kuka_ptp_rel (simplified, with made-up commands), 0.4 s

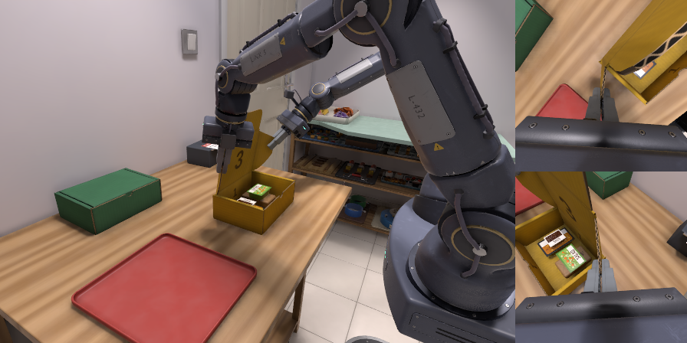R joints 24 31 27 101 9 20 -74, 576 -145 945, 50 52 -69, 79 -60 13, 2. L joints -12 36 0 82 -22 54 -32, 575 133 957, 23 -8 -97, -79 -60 -13, 2. Torso joints 469. Base. Camera 190 683 1226, 43 -82 -38, -88 -48 4

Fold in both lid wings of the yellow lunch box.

R: PTP_REL {A1 -9.05, A2 -3.66, A3 -7.08, A4 11.78, A5 5.20, A6 -21.16, A7 11.06}
R: GRIP(0.5)
L: PTP_REL {A1 -5.77, A2 -2.38, A3 -5.34, A4 6.94, A5 -1.09, A6 -7.11, A7 19.17}
L: GRIP(0.0)
